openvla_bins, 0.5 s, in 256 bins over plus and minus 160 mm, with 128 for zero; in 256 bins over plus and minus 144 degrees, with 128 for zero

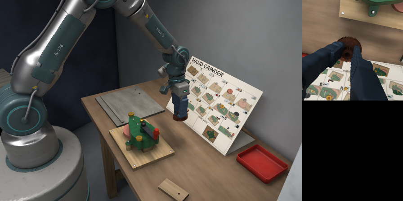R 114 49 1058, 9 87 48, -38 -41 83, 20. Base. Camera 759, 1 -84 -54

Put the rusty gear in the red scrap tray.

215 160 71 127 116 118 29 128 128 128
